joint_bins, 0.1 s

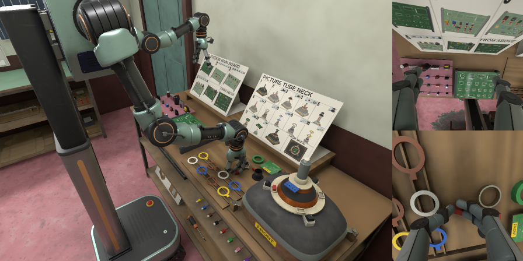R joints 7 12 68 16 -70 -2, 463 -326 29, 10 5 -99, 99 -7 10, 7, tips 0 -13 145, 12 6 145, -12 16 147. L joints 53 0 55 0 -108 90, 657 238 338, 0 0 -100, 0 -100 0, 126, tips 0 75 145, 12 -74 147, -12 -74 147. Torso joints 828. Base. Camera -57 -885 760, 41 72 -56, 85 -53 -4

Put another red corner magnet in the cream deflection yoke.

128 128 128 128 128 128 0 128 128 128 128 128 128 128 128 128 128 128 128 128 128 128 255 128 128 128 128 128 128 128 128 128 128 128 128 128
